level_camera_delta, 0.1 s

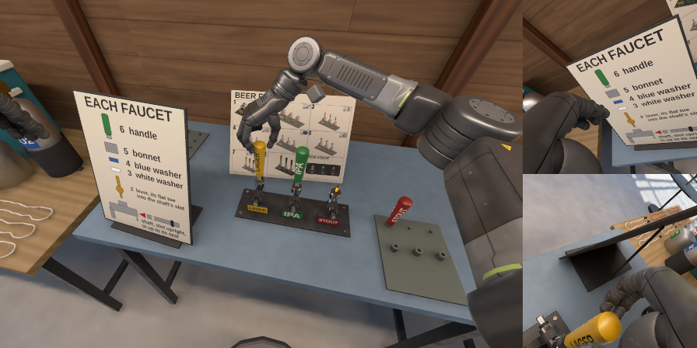R -2 360 455, 0 100 0, -98 0 -21, 33, tips 15 23 124, 24 71 125, 6 71 125, -10 41 63, -23 41 56. L -323 195 220, 0 100 0, 16 0 -99, 96, tips 15 12 123, 21 -106 124, 4 -106 125, -13 -107 122, -28 -104 102. Base. Head -9 45. Camera 618, 0 71 70, 100 0 0

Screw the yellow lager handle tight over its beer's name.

R499499500500446500497t500503500i500500500m500497500r500499503l501498503 L499500500 B500500500
